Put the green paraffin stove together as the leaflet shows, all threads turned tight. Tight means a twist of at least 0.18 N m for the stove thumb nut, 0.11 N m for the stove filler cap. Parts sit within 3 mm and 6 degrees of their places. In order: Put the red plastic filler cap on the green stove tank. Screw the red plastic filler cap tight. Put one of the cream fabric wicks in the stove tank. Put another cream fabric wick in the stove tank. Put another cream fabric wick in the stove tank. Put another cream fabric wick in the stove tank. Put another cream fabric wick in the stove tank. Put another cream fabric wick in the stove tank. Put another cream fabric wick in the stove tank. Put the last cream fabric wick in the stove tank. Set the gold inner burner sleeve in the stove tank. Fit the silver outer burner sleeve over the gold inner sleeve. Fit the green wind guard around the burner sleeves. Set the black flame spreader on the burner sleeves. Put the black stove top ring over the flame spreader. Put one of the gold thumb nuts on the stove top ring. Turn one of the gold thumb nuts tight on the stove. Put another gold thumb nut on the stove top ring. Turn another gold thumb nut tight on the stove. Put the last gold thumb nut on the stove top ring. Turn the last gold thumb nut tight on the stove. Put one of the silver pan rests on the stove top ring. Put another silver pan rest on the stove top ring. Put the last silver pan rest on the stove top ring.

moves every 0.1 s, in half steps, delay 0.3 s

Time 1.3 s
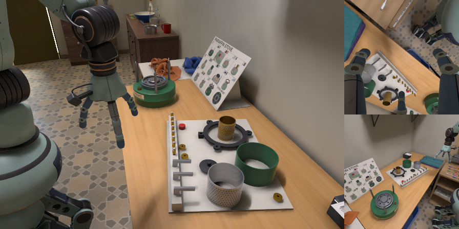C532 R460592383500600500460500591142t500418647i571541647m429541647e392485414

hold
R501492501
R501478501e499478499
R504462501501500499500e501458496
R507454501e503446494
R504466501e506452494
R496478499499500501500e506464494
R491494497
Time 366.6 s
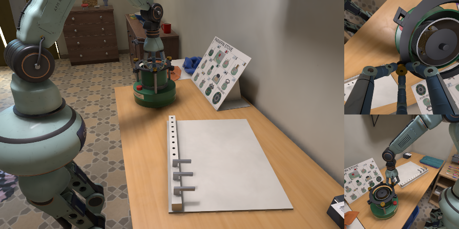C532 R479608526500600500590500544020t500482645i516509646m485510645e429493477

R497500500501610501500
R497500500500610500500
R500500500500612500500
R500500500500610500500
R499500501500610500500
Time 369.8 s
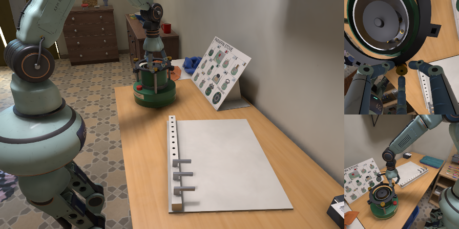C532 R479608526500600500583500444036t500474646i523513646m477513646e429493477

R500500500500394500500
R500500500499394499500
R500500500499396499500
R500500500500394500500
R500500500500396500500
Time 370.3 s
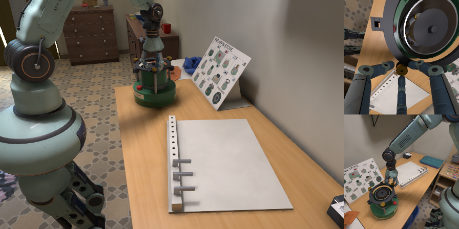C532 R479608526500600500592500539036t500474646i523513646m477513646e429492477

R500500500500394500500
R500500500500394500500
R500500500499394499500
R500500500499400499500
R500500500500438500500
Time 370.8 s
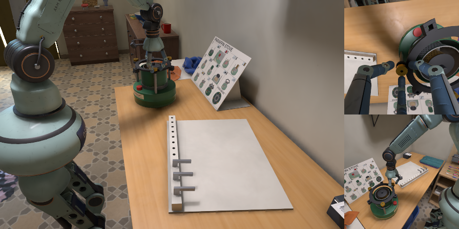C532 R479608526500600501517499599036t500474646i523513646m477513646e429492477

R500500500500480500500
hold
hold
Rt500504500i496498500m503498500
hold
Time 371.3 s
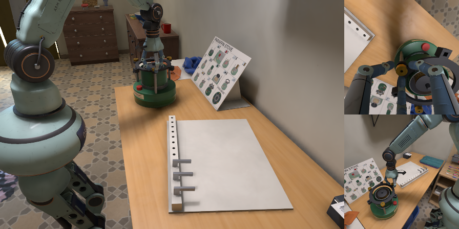C532 R479608526500600500470500595036t500474646i523513646m477513646e429492477

Ri496498500m503498500
Rt500504500i496498500m503498500
Ri497498500m503498500
Rt500501500i500499500m501499500
Rt500504499i494496498m506497498
Rt500509496i487492493m513492493
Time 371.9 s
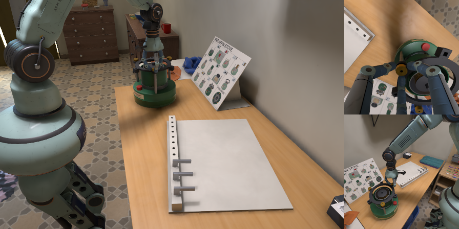C532 R479608526500600500470500595026t500479646i518511646m481511646e429492477

Rt500510496i486492493m514492493
Rt500509496
R500500500t500509496i487493493
hold
R500500500500522500500t500510496i486493493m513492493
R500500500500560500500t500510495i486492492
R500500500500588500500i485492492m514491492
R500500500500598500500t500511494i484492491m515491491
R500500500501598501500t500513494i482491490m517490490
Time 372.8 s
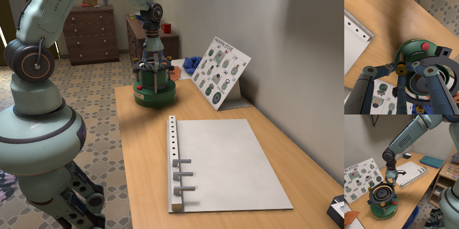C532 R479609526500600500482500598021t500481646i516509646m484510646e429493477

R500500500501596501500i482490489m517489490
R499500499500596500500
R499500499500598500500
R500500500500598500500
R499500499500598500500
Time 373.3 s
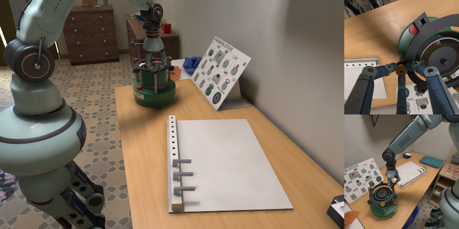C532 R479609526500600500567500574020t500482645i516508646m484510645e429493477

R499500499501596501500
R499500499501596501500
R499500499500598500500
R499500499500598500500
R499500499500600500500
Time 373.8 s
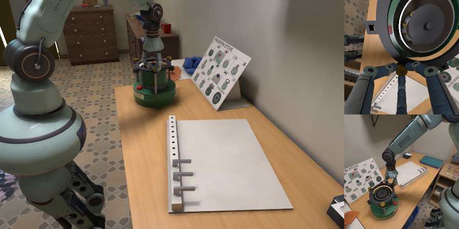C532 R479609526500600500600500492020t500482645i516508645m484510645e430493477

R499500499500598500500
R499500499500574500500i481491490
R499500499500536500500
hold
hold
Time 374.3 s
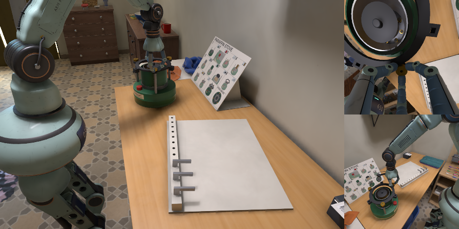C532 R479609526500600500555500417020t500482645i516508645m484510645e430493477

R499500499500500500500t500516492i476490486m519486488
Rt500525485i466484474m530480477
Rt500527483i465483471m531480474
Ri464483471m531480474
R499500499500504500500i465483472
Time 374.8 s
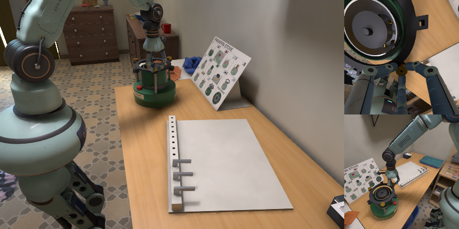C532 R479609526500600500548500412020t500482645i516508646m485509645e429493477

R499500499500526500500
R499500499500548500500
R499500499500558500500
R499500499500556500500
R499500499500536500500i464484472m529478475
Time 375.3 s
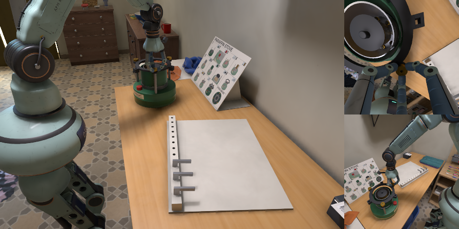C532 R479609526500600500531500405019t500482645i516508645m486510645e429493477

R499500499500514500500
hold
hold
R499500499500524500500i463486471m528477475
R499500499500544500500
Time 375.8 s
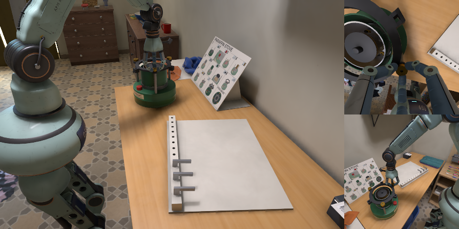C532 R479609526501600500505500400019t500482645i517507645m486510645e429493477

R499500499501532501500
R499500499501512501500
R499500499500504500500
hold
Rt501527483i462487471m527476475
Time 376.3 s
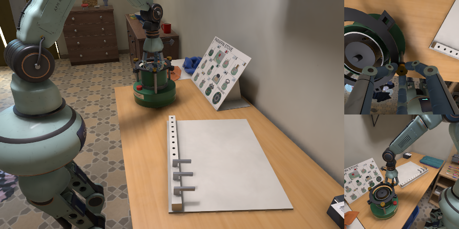C532 R479609526500600501484501401019t500482645i517507645m486510645e429493477

R499500499500504500500
R499500499500520500500
R499500499500534500500
R499500499500526500500
hold
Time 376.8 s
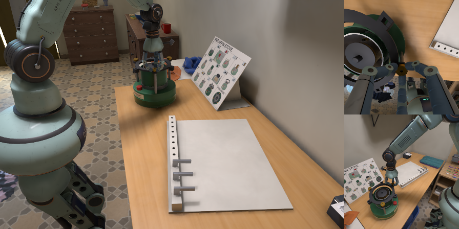C532 R479609526501600500478501402019t500482645i517507645m486510645e429493477

Rt501527483i461488471m527475475
hold
R499500499499504501500
R499500499499512501500
R499500499500518500500
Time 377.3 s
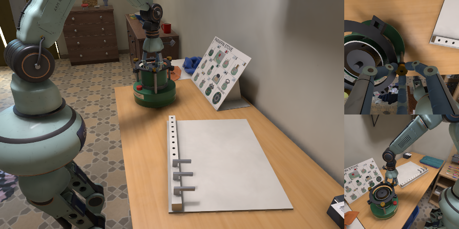C532 R479609526501600500468501405019t500482645i517507645m486510645e429493477

R499500499500514500500
Rt501527483i461489471m526474475
hold
hold
Rt501514493i479491488m516487490
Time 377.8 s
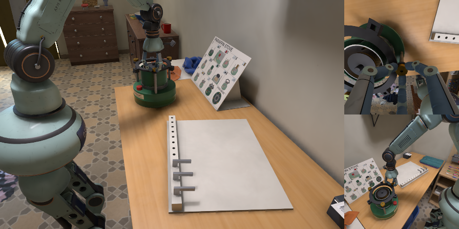C532 R479609526500600500460500408019t500482645i517507645m486510645e429493478

Rt500499500i500499500m501500500
Rt500498500i502501500m498501500
Rt500497500i502503500m496502500
Ri501503500
hold
Rt500499500
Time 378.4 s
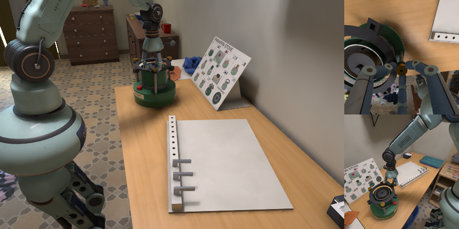C532 R478609526500600500460500409024t500479645i520507646m485511645e429493477

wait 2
Rt500499500i502502500m498500500
Rt500498501i502503500m497500501
Rt500498501m496500501
R500494500t500498501i501502501
R500482500m498501501
R500474500
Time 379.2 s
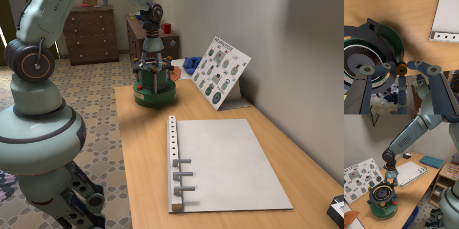C532 R478609526500600500459500409032t500476646i521511646m480512645e429493477

R500472500t500499500
R500480500
R500490500
hold
hold
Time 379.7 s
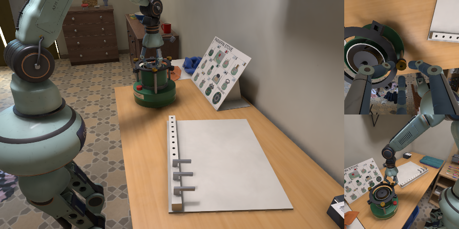C532 R478603526500600500459500409035t500474646i522513647m478513647e428491476

R503486489500496500500t500505500i495498500m504497500
R505474472500488500500
R511488443500472500500i496498500m504497500
R518514416500458500500t500503499i495497498m505497498
R522528401500452500500t500510496i486492493m513493494
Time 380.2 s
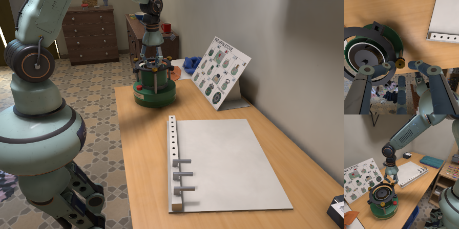C532 R479601524500600500461500408032t500476646i520512647m479512647e427490475

R522530398500450500500t500503499i495497498m504498498
R522530395499448499500t500507497i491495496m508495496
R520530397497450500500t500495503i508504504m493504504
R520530397497450500500
R520530397500448500500
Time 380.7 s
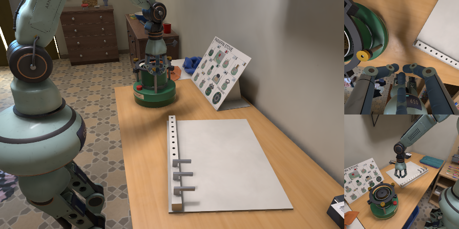C532 R484606497500600501506501400010t500484644i510506643m489506643e428486463

R522530398499448499500m497502501
R522530395499448499500
R522530395497448500500
R522530395497448500500
R522530395499448499500
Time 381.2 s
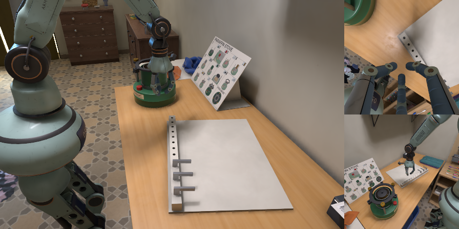C532 R489614469500600501551500414024t500480647i517510647m483510647e433487453

R520530397499448499500
R522530395499448499500
R522530395497448500500
R522530398497448500500
R522530398499448499500
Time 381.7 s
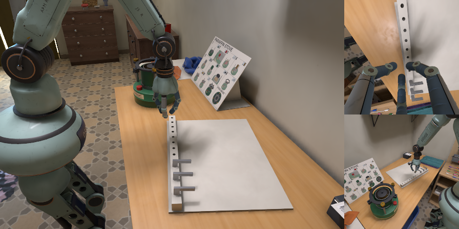C532 R494623440500600501586500448024t500480647i517510647m483510647e441491441

R520528402499452499500
R518526411497456500500
R515520431497464500500
R511512452499476499500
R505506477499488499500
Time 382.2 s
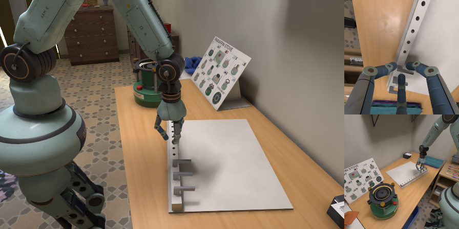C532 R499630415500600500599500487024t500480647i517510647m483510647e447497430

R500502494
hold
R500500500500500500500
hold
hold
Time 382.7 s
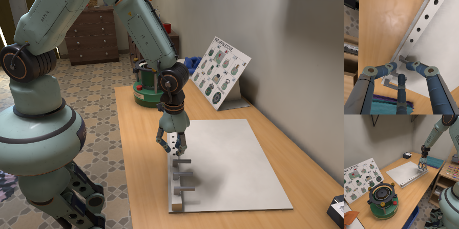C532 R501632407501600500600499503024t500480647i517510647m483510647e450500424

R499516501
R496534501
R497548500
R499552499
R500546500
